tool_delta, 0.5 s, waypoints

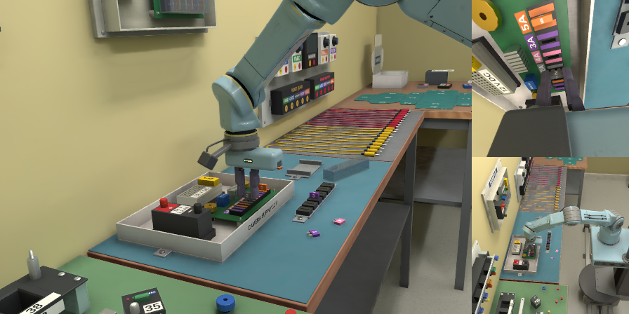R -1 297 810, 0 100 0, 87 0 -50, 17. Base. Camera 342, -2 27 96, 100 6 0

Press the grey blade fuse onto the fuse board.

R500501518500500500483
